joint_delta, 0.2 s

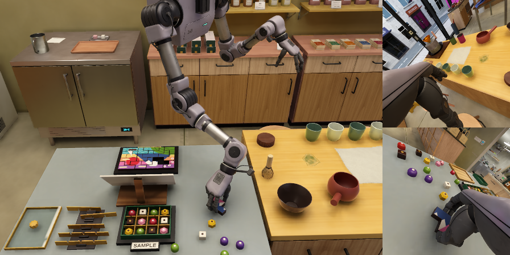R joints 19 5 51 -33 -77 107, 468 -426 21, 0 0 -100, -15 -99 0, 46, tips 15 16 124, 23 77 126, 5 77 125, -11 40 63, -27 38 57. L joints -1 22 137 17 -97 16, 419 321 311, 0 0 -100, -100 0 0, 96, tips 15 12 123, 26 -105 124, 5 -106 125, -16 -106 122, -40 -102 103. Torso joints 607. Base. Camera 846 -1151 953, -47 67 -57, 82 57 -1

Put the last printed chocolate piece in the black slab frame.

R493501532504480486485t501509499i500495500m500495499r500500497l500500498 B500500500
